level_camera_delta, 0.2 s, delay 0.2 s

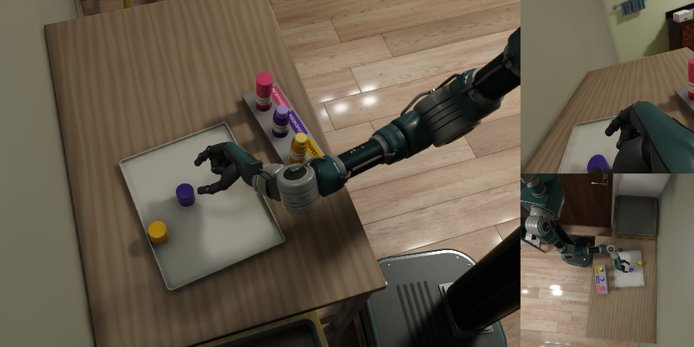R -95 975 502, -81 57 -13, -16 0 99, 30, tips 15 16 124, 15 78 126, 6 44 74, -10 40 66, -21 40 59. Camera 1896, 2 89 46, 100 -2 0

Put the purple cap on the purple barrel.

R471539494500500500501t500500500i500500500m500500500r500500500l500500500
